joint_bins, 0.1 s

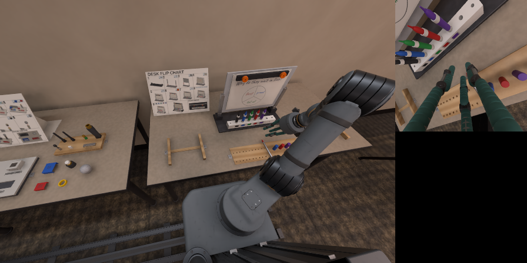R joints 66 -12 26 123 41 39 68, 430 -352 83, 42 14 -90, 11 -99 -10, 33. Torso joints 687. Base. Camera 13 156 733, 60 -11 -79, -17 -98 0

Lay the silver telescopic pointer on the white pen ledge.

118 133 126 128 101 126 161 66 128 128 128 128
